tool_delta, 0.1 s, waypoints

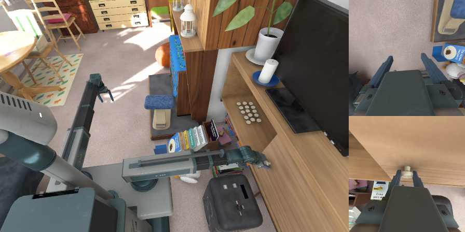R 478 910 366, 70 71 8, 12 0 -99, 32. L -620 978 980, 0 100 0, 99 0 12, 80. Camera 1110, -4 78 63, 100 4 0

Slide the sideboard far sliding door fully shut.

R500500500500499500468 L500500500500500500500
